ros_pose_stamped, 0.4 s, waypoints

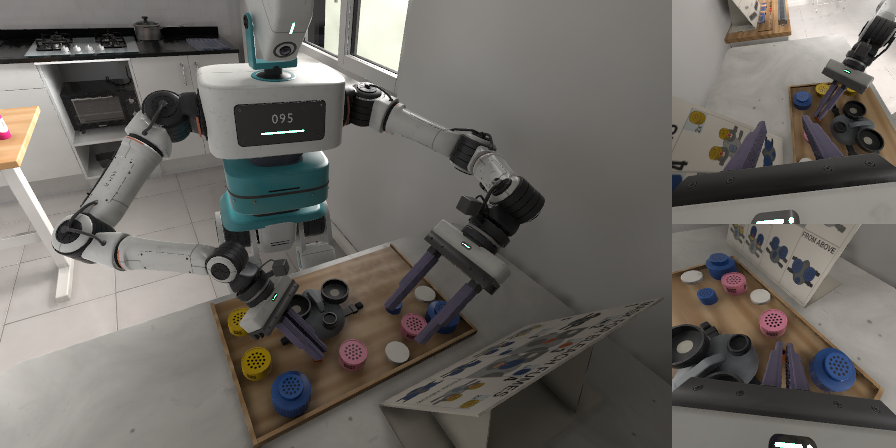R 512 -20 39, 45 56 -70, 78 -63 0, 7. L 603 104 209, 16 -70 -69, -98 -22 0, 66. Base. Camera 898 -150 673, -74 29 -60, 33 94 5
right_pose: {position: {x: 0.5116, y: -0.0195, z: 0.0391}, orientation: {x: -0.832, y: -0.398, z: -0.349, w: 0.167}}
right_gripper: {position: 0.0069}
left_pose: {position: {x: 0.6033, y: 0.1044, z: 0.2090}, orientation: {x: 0.719, y: -0.574, z: 0.304, w: 0.246}}
left_gripper: {position: 0.0665}
base: {forward: 0.0000, left: 0.0000, turn_left: 0.000}

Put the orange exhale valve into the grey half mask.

right_pose: {position: {x: 0.4721, y: 0.0098, z: 0.0917}, orientation: {x: -0.817, y: -0.427, z: -0.344, w: 0.179}}
right_gripper: {position: 0.0058}
left_pose: {position: {x: 0.6032, y: 0.1044, z: 0.2091}, orientation: {x: 0.719, y: -0.574, z: 0.304, w: 0.246}}
base: {forward: -0.0002, left: 0.0000, turn_left: 0.000}
